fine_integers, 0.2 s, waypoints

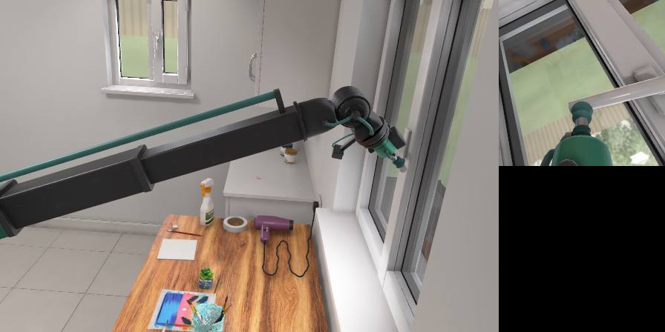R 154 -1132 1447, 19 -70 -69, 97 1 25, 40. Camera -720 -830 1780, 93 3 -38, 5 -100 5
15370,-113210,144657,17589,16034,-4693,4000

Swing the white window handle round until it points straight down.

16489,-114613,141376,17604,15018,-3156,4000
